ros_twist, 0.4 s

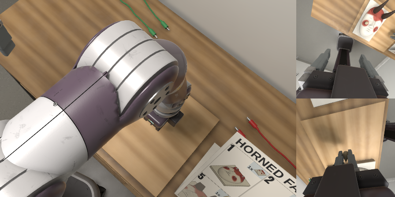R 426 -322 97, 0 -1 -100, -96 29 0, 17. L 348 39 364, 0 0 -100, 0 -100 0, 94. Base. Camera 194 -343 857, 34 10 -94, 42 -91 6

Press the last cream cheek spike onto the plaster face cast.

right_twist: {linear: {x: 0.030, y: 0.238, z: 0.080}, angular: {x: 0.00, y: 0.00, z: 0.00}}
right_gripper: {position: 0.000}
left_twist: {linear: {x: 0.000, y: 0.000, z: 0.000}, angular: {x: 0.00, y: 0.00, z: 0.00}}
left_gripper: {position: 0.094}
cmd_vel: {linear: {x: 0.000, y: 0.000}, angular: {z: 0.000}}
